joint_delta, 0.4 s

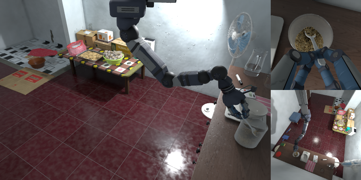R joints 31 46 79 1 -84 121, 577 -343 559, 57 -34 -75, -77 -53 -35, 0, tips 0 -3 143, 7 0 145, -4 6 145, -9 -1 145. Torso joints 307. Base. Camera 62 -1000 1172, -2 81 -59, 100 3 2

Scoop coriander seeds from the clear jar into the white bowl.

R501379659491590506500t500525479i465508470m504458457r540502463 B500500500
